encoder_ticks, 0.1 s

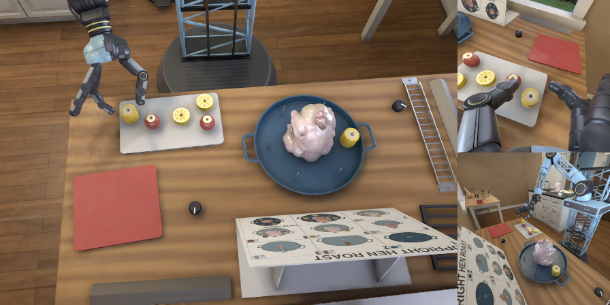R joints 85 52 41 131 -65 -25 73, 587 -286 98, 79 22 -57, 32 -94 8, 57, tips 0 -41 175, 30 125 157, 0 39 178, -30 125 157. Torso joints 563. Camera 1119 -74 949, -40 6 -92, 8 100 3
3014,2642,2517,3542,1312,1768,2880,57,0,-41,175,30,125,157,0,39,178,-30,125,157,563

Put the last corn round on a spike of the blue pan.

3016,2662,2504,3537,1294,1764,2869,58,0,-42,175,30,125,157,0,39,178,-30,124,157,563
